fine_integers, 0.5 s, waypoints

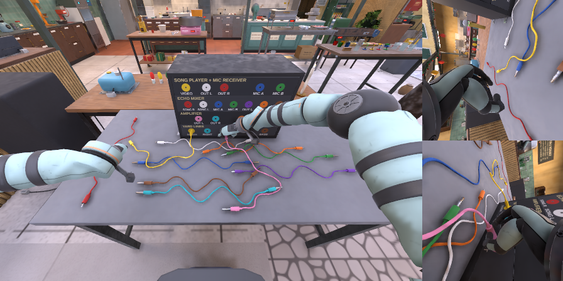R 667 -70 51, 44 5 -90, 0 100 5, 4, tips 14 27 91, 15 48 92, 5 38 53. L 476 335 116, 6 53 -84, -100 3 -5, 14, tips 14 -21 90, 14 -58 91, 5 -36 63. Base. Head 0 35. Camera 175 1 525, 70 0 -71, 0 -100 0
66690,-6963,5097,115,26905,711,389,1419,2668,9076,1532,4791,9241,534,3842,5273,47567,33487,11634,-18637,18992,4852,1369,1441,-2080,9032,1413,-5798,9142,533,-3621,6261,0,0,0,-1,6092

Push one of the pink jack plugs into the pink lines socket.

67578,-6937,5018,120,26898,698,0,1486,3688,8682,1724,3789,8634,536,3841,5284,47552,33510,11602,-18631,18989,4859,1326,1443,-2155,8987,1378,-5830,9160,535,-3625,6231,2,11,1,-21,6084
